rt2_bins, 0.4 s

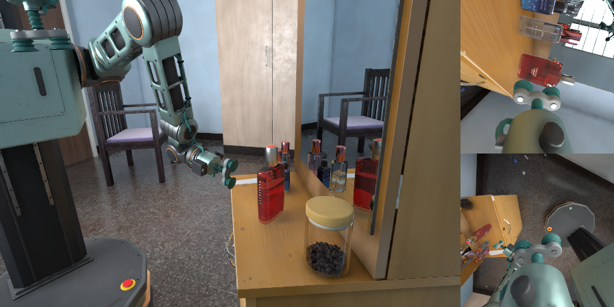R 460 14 961, -1 4 -100, -57 -82 -3, 40. L 522 326 680, 98 6 -20, 20 0 98, 40. Camera 927 -92 913, -67 68 -29, 72 69 -5

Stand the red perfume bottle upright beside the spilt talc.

1 128 128 128 128 128 128 0 128 128 128 128 128 128 0
